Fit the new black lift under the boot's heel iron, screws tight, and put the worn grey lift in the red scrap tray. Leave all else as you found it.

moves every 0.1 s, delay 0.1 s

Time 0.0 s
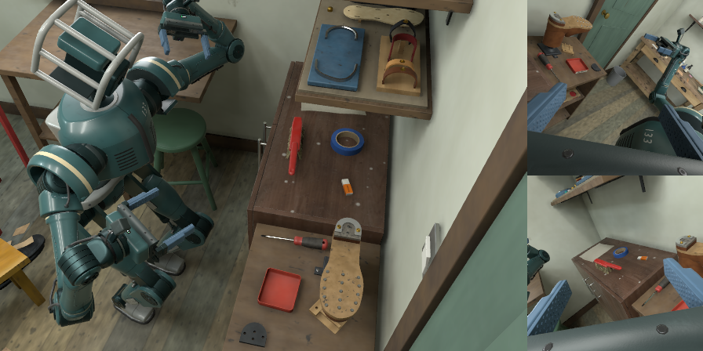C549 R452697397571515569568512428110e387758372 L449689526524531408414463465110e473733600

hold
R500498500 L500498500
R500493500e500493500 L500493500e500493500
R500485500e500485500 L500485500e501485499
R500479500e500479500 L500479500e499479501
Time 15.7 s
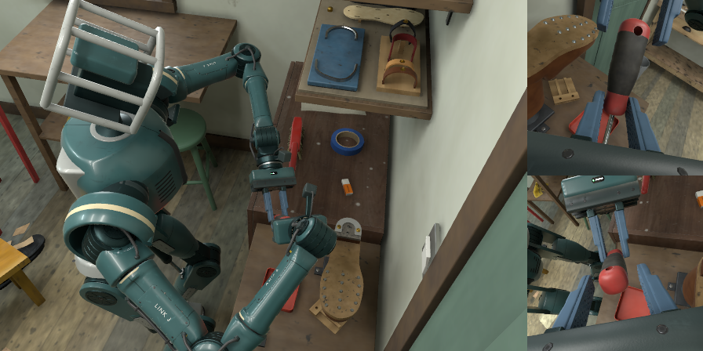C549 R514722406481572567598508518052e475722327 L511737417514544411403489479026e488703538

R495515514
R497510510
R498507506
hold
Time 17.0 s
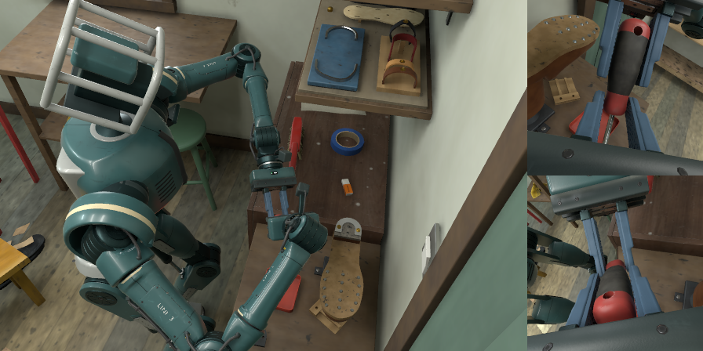C549 R512730413481571567598508519033e475726329 L511737417514544411403489479026e488703538

hold
hold
L499500500500501500515
hold
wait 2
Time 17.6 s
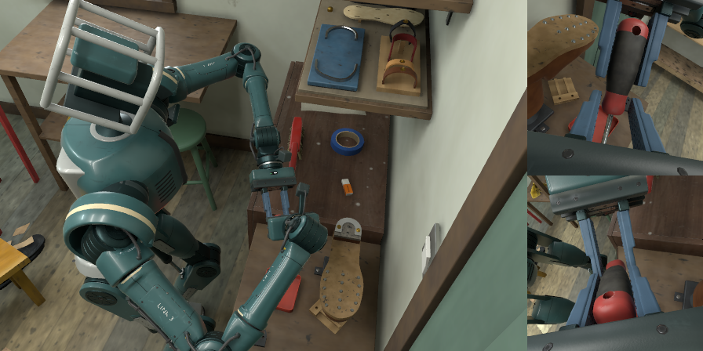C549 R512730413481572567598508518032e475726329 L511737417514544411403489480038e488703538

hold
hold
L499499503
L498496507e496493506
L500492514501498500500e492491510
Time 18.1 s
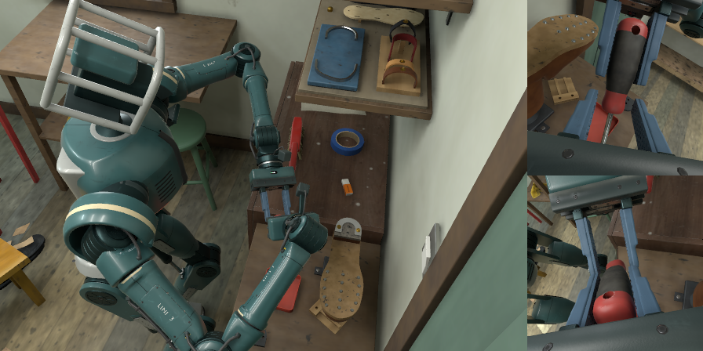C549 R512730413481572567598508519032e475726329 L511736418514544411403489480041e488703539

L504489520503494500500e488489515
R503497500498501500500 L512490519505488500500e490499511
R508492500495501499500 L522492512507481501500e499509500
R513488501492502499500 L531494507508474501500
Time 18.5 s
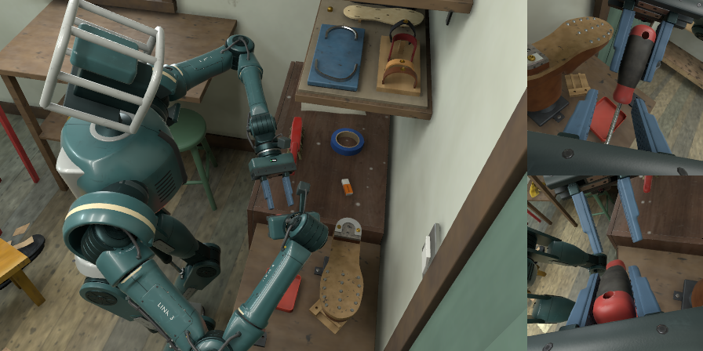C549 R512730413481572567598509518032e475725329 L513732425522547415405490471041e484700544

R525479501486503498500 L538493505508468500500
R537468502479505497500 L543492505508464499500
R545461503474506495500e538437539 L536492505506469498500
R546461504472507494500 L524495504504478498500
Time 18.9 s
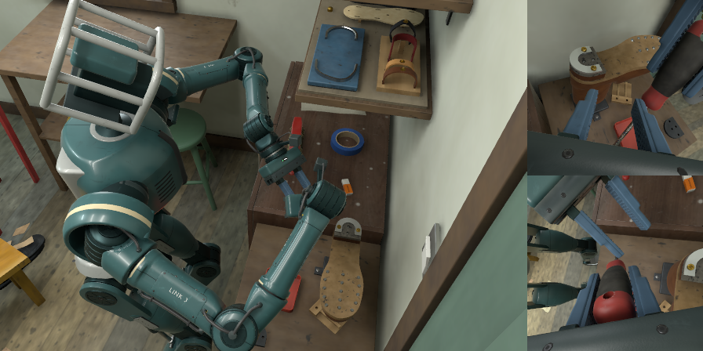C549 R524719413486587548599510510032e487713338 L530729427558557442431497428041e490704535

R546462505472507494500e519417546 L512497502502488499500
R545465505473507493500e508415550
R539473502478507493500e500438547
R527486501485505494500e499464538
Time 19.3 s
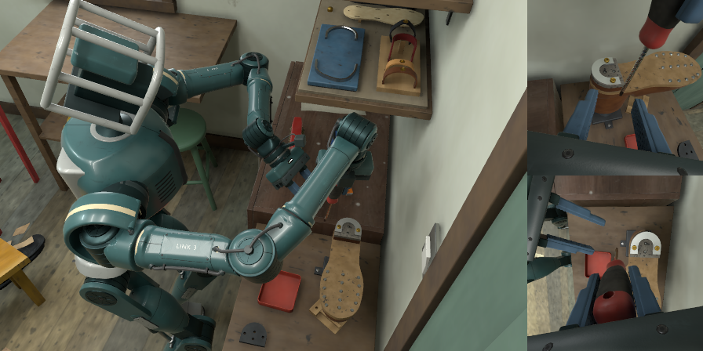C549 R543703415496599511600504498032e496681358 L535728428567557452442499418041e494704529

R516497500492502496500e499483521
R507503499497501498500e499494506
R501505499e500497500
Re500499500
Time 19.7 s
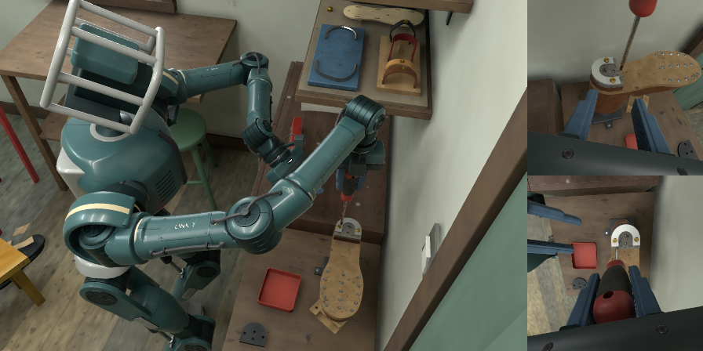C549 R549702415500600500600500494032e496671368 L535728428567557452442500418041e494704529

hold
hold
R501496502503523500500
R502493504505546500500
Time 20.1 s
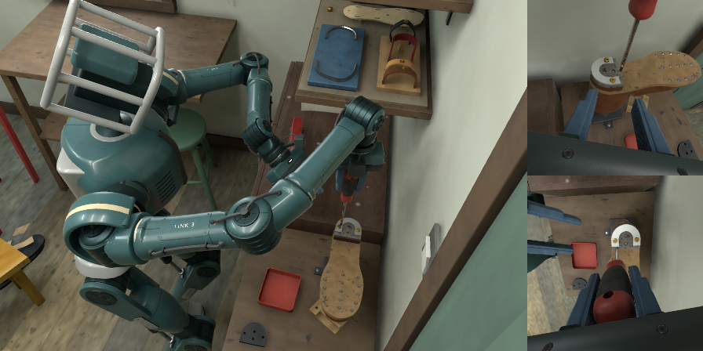C549 R549702415500600501600500491032e495671367 L535728428567557452442500419041e494704529

R502495503504557500500
R501500501501558500500
R500502500500560500500
R500503499499559500500
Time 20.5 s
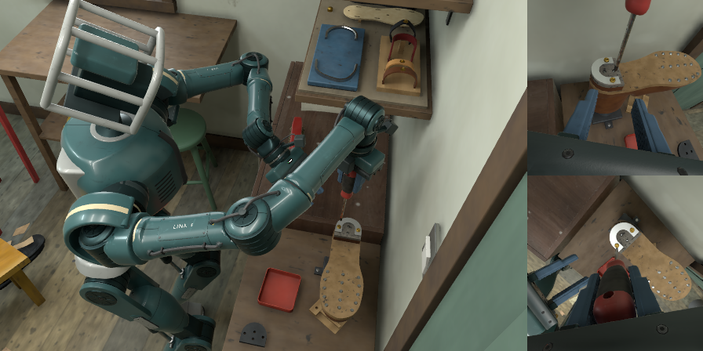C549 R549701416503600504561502420032e495670366 L535728428567557452442500419041e494704529

R500503499499560500500
R500503500499560499500
R500503500499560499500
R500502499500559500500
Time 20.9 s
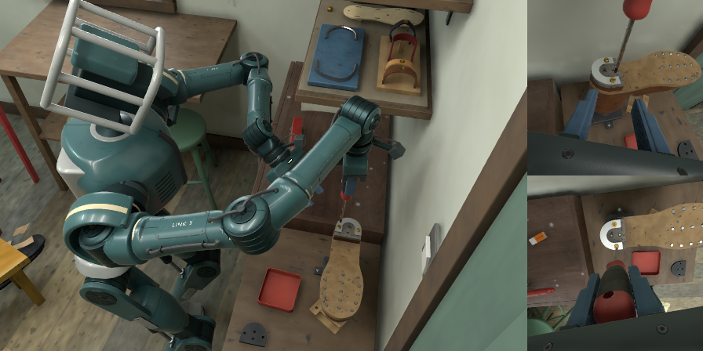C549 R549703416505600500478501403032e494668366 L535728428567557452442500419041e494704529

R500502499500560500500
R500502499500560500500
R499503499499560500500
R499503500499559500500
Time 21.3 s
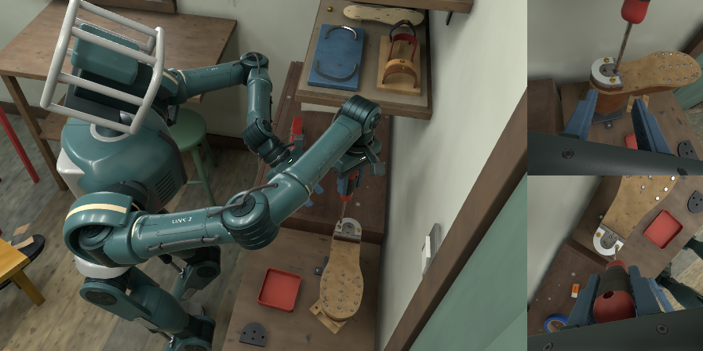C549 R549704416503600497411501455032e494667368 L535728428567557452442500418041e494704529

R499503500499560500500
R499502500500557499500
R499501500500536499500
R500500500500513500500
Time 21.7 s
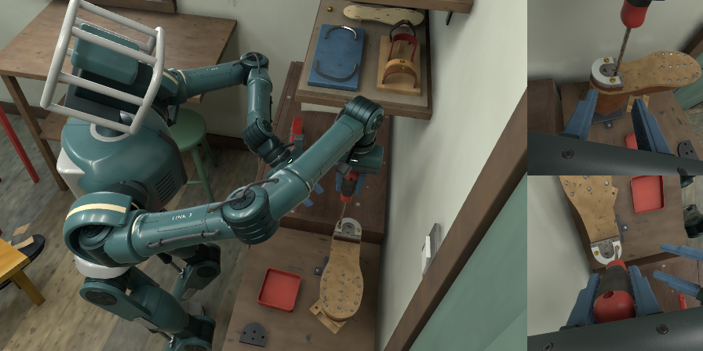C549 R549705416500600495406502534032e494666370 L535728428567557452442500419041e494704529

hold
R500500500500500500500
hold
hold
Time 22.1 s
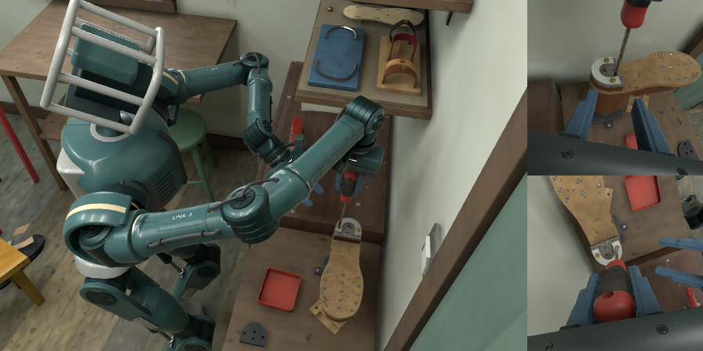C549 R549705416499600495408501538032e494666371 L535728428567557452442500419041e494704529

R500506501
R500512501501496500500
R500510500501476500500
R500503500500454500500
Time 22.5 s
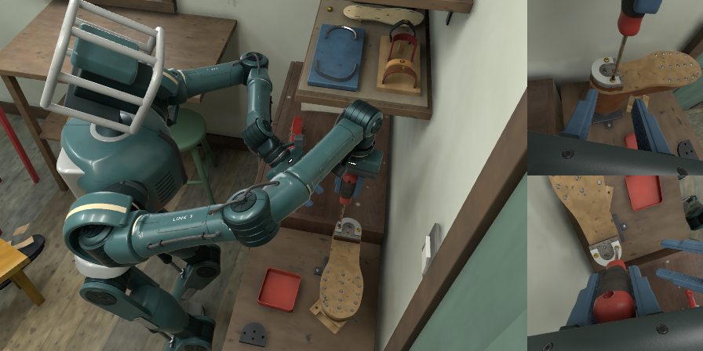C549 R549708416500600496406501533033e494667370 L535728428567557452442500419041e494704529

R501502501500443500500
R501502500500440501500
R501502500500439501500
R500502500500440501500
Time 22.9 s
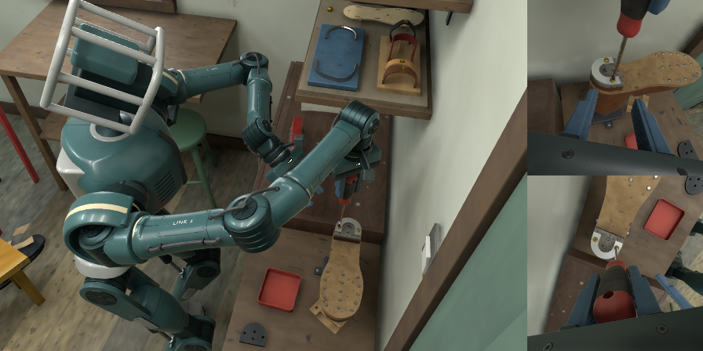C549 R549708416503600497412501453032e495669367 L535728428567557452442500419041e494704529

R500502501500441501500
R500502500500440501500
R500502500501439501500
R500502500501440501500
